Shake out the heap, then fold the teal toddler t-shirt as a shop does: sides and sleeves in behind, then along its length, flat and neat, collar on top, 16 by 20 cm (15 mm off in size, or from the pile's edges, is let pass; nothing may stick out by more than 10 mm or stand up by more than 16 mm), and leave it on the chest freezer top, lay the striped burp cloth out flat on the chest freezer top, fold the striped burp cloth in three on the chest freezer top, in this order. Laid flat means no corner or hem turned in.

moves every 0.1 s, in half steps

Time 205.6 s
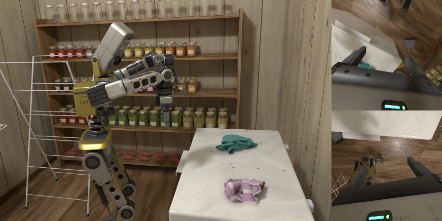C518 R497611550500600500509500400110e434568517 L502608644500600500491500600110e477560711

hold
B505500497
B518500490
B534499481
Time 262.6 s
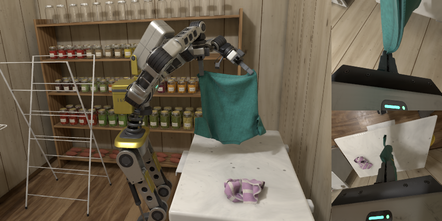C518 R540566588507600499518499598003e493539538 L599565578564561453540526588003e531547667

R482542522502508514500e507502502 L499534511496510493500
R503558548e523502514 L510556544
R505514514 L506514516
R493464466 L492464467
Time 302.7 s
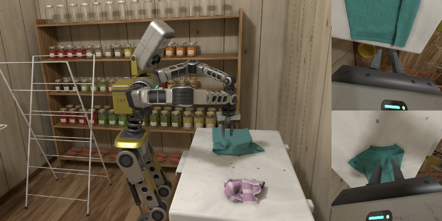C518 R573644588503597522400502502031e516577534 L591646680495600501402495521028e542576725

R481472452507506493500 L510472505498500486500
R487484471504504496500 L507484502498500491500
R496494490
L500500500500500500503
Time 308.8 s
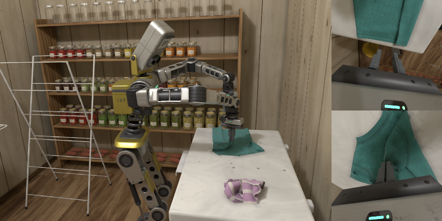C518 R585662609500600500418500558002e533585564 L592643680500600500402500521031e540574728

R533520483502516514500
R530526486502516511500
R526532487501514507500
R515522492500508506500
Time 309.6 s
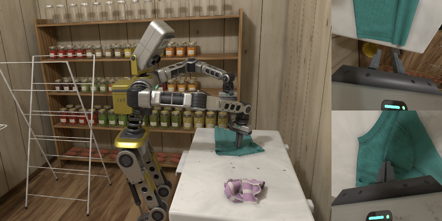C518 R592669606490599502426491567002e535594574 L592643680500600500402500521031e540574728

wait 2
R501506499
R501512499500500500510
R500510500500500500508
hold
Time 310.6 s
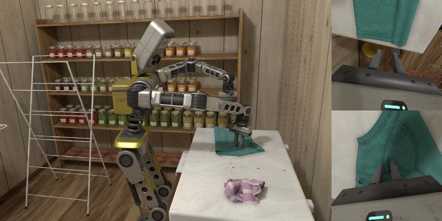C518 R592670605490599502426491567020e535595575 L592643680500600500402500521031e540574728

hold
R501498501500500497500
R504486499499498493500 L500496506
R510476496498494489500 L501490510
R512470495498494486503 L502488511
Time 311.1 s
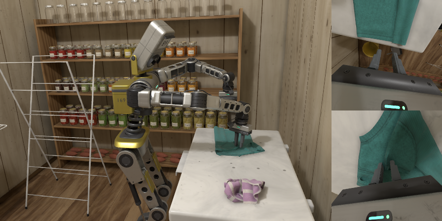C518 R593668605494600501425495566020e535592572 L592643681500600500402500521031e540574729

R510468496498492486500 L504488513
R504460502496486487500 L505486517
R501454507494478487500 L505482520
R498450510492476485500 L504480523501500501500
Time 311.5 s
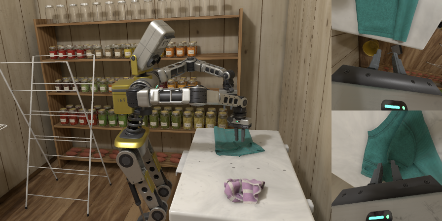C518 R594659605505600498418505558023e534585567 L593640684500600500402500521031e539573730

R497450508492476485503 L504480523
R497450508494476487500 L504480523
R498450510492474488500 L504480523
R497448511491474487500 L506480524
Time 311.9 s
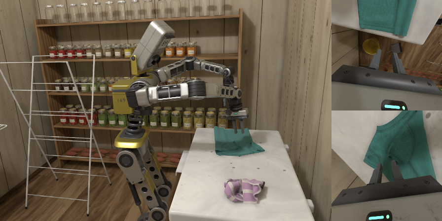C518 R594649607516599494410517541026e532577564 L594635689500600500402500521031e537572732

R497448511492476485503e490458492 L506482524
R498450510494476487500e488458492 L504482523
R498450510494476487500 L504480523
R497450511494476487500 L504480523
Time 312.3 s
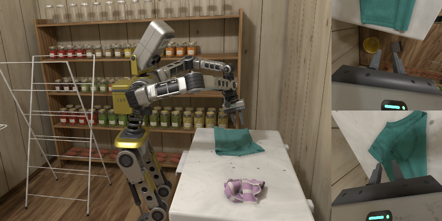C518 R593638609527596493407528523029e530568562 L596631694500600500402500521031e536571734

R497452511494476487500 L505482520
R498470507495484491500 L504490513
hold
L500500500
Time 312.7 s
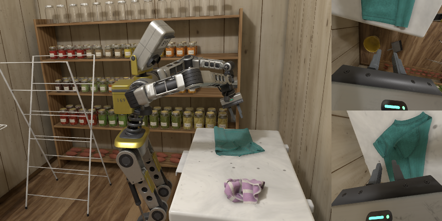C518 R592631611534594493407535511029e528564561 L596629697500600500402500521031e535570735

hold
B500500499
B500500489
B500500472
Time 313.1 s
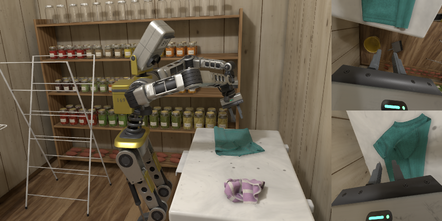C518 R592631610534594492407535512029e527564561 L597629696500600500402500522031e536570734

R500500497 L500500497 B500500454
R500500494 L500500494 B500500444
B500500442
B500500449
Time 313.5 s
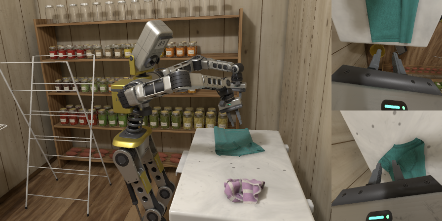C518 R585631586532594487410535528029e514564550 L604629670500600501408500539031e549570721

B500500463
L500500503 B500500483
R500500503 L501500504
R501500504
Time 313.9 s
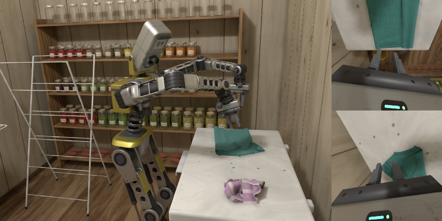C518 R582631581532594485412535532029e508564547 L605629664500600501410500543031e555570714

hold
hold
hold
hold
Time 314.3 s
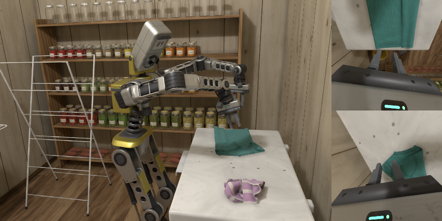C518 R582631581532594485412535532029e508564547 L605629664500600501410500543031e554570715

hold
R500508500e500508500 L500508500e500508500
R500524500e500524500 L500524500e500524500
R500542500e500540500 L500542500e500540500
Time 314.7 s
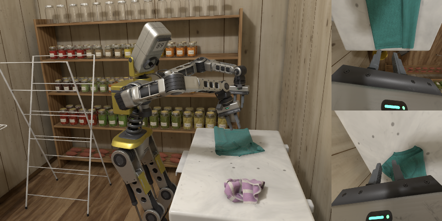C518 R582635581532594485412535532029e508566547 L605632664500600501410500543031e555572715

R500552500e500548500 L500552500e500548500
R500554500e501550499 L500554500e500550500
R500548500e500546500 L500548500e500546500
R500542500e500544500 L500542500e500544500
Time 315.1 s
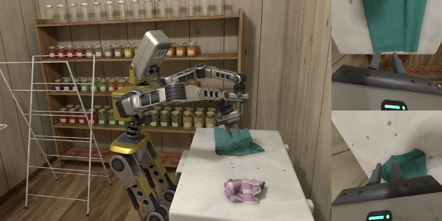C518 R582646581532594485412535532029e509577547 L605643664500600501410500543031e555583715

R500530500e497538500 L500530500e499538499
R500514500 L500514500e500524500
Le500506500
hold
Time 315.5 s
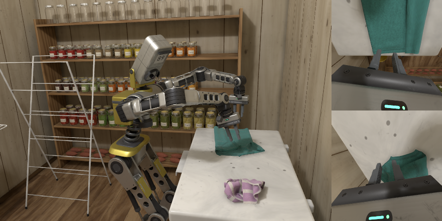C518 R582648581532594485412535532029e508581547 L605646664500600500410500543031e554588715

hold
hold
R529514514500488497503 L517520507501496501500
R556526530500474492500 L535538515501490504500
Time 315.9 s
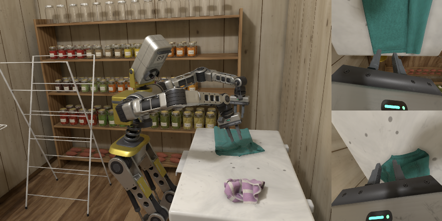C518 R584649582533593486411536529032e509583548 L607647664500600501409499542031e555588714

R570532536501468489500 L544548519501488504500
R569528535501468489500 L543546518501488504500
R566526535501468489500 L539544516501488504500
R567528536501470489500 L542544516501488504500
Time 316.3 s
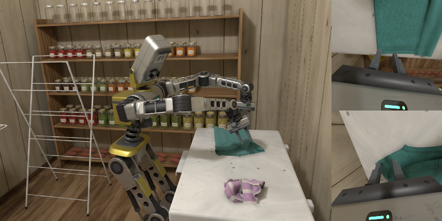C518 R601656590543590497410543506032e516591555 L617658669495600502406495532031e558594707

R567530536502470487503 L543544518501488504500
R563526535501470489500 L539542516501490501500
R540516521502480493500 L522526510501494501500
L508508503
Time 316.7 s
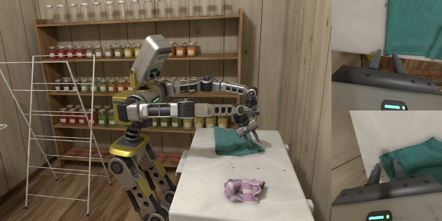C518 R611661596548588505413548491035e520601564 L623665671492600502404492527031e561601698

R500500500
hold
hold
hold
hold
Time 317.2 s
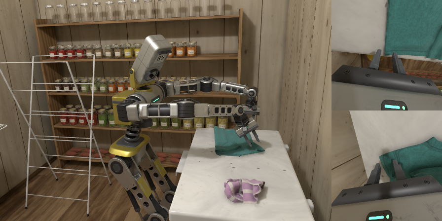C518 R611661596548588505413548491035e520601564 L623665671493600502404492527031e561601697

R510514502499500499503 L500512500
R519528507499502499505 L500522503499500499500
R523538511 L500528503
R522534510500500500493 L499524501
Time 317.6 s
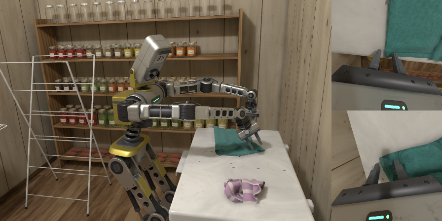C518 R615667597549587504413549492039e521605569 L623669672493600501404493527031e561603698

R514522504 L499516499
R506510500500500500494
R503504500
R503504500500500500493
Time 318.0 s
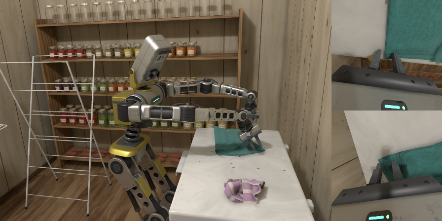C518 R617669597548587505413549491027e522609573 L623671671493600501404493527031e561604698

R503504500
R503504500500500500493
R503504500
R503504500500500500493
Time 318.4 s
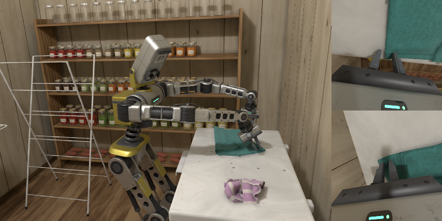C518 R617670597548587505413549491003e522610575 L623671671493600501404493527031e561604698

R503504500500500500493
R503504500500500500495
R503502500
R503504500
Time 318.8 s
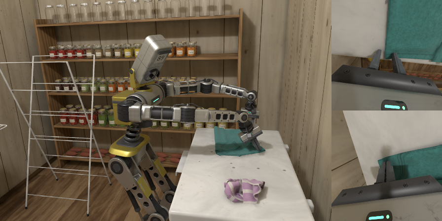C518 R618670597548587505413549491002e522611577 L623671671493600501404493527031e561604698

hold
hold
hold
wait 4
L500504500
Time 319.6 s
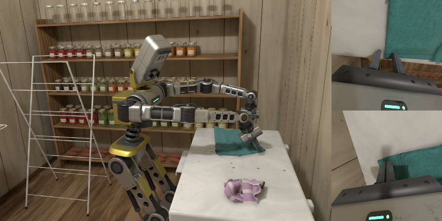C518 R618671597548587505413549491002e522611577 L623671671493600501404493527031e561604698

L500508500
L500510500501498499500
L501510499
L500510500
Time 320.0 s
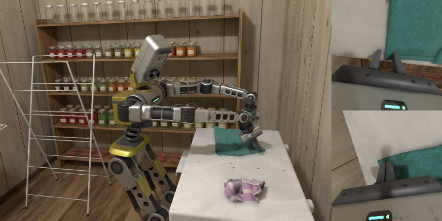C518 R618671597548587505413549491002e522611577 L623673671494600502404494526031e561605698

L500510500
L500510500
L500500500
hold
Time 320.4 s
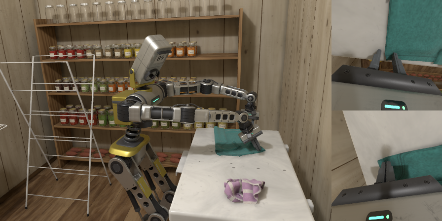C518 R618671597548587505413549491002e522611577 L623673671494600502404494526031e561605698

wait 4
R500500500
L500502500
L500504500500500500494
hold
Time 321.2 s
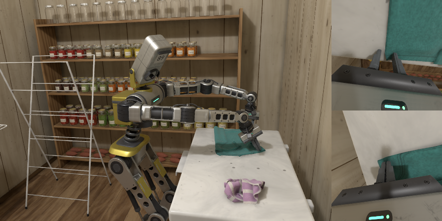C518 R618671597548587505413549491002e522611577 L623673671494600502404494526029e561605698

L499504501500500500491
L499504501
L499504501500500500492
L497504503
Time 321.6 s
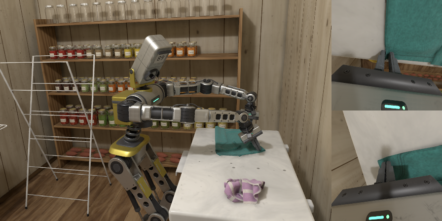C518 R618671597549587505413549491002e522611577 L623673671494600502404494526012e561605699

L499504501500500500497
L497504500
L497506500500500500497
hold
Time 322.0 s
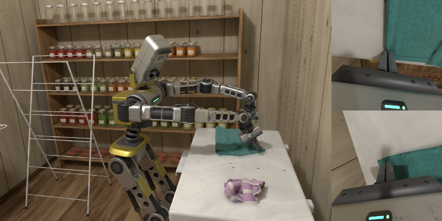C518 R618671597549587505413549491002e522611577 L622673671494600502404494526003e561604700

L497504503
hold
L497504503
hold
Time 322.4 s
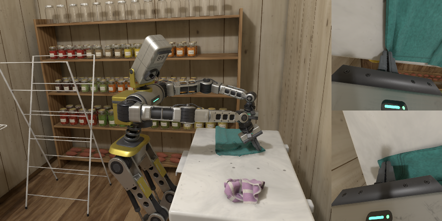C518 R618671597548587505413549491002e522611577 L622673672494600502404494526003e561604700

L499506501
hold
L499504501
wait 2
R494476503500508500500 L497494503
R487450504500516500500 L494484503499502499500
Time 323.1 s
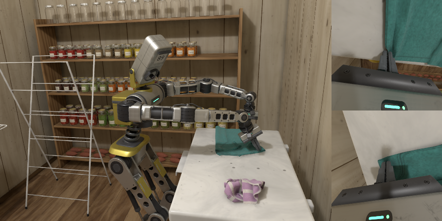C518 R618669597549587504413549493002e522610576 L621672672494600502404494526003e561604701

R483434505500518500500 L491478502499502496500
R481438506501518501500 L491476502499500496500
R473448508501522504500 L487480504497500494500
R464458511500526506500 L481484503496502490500
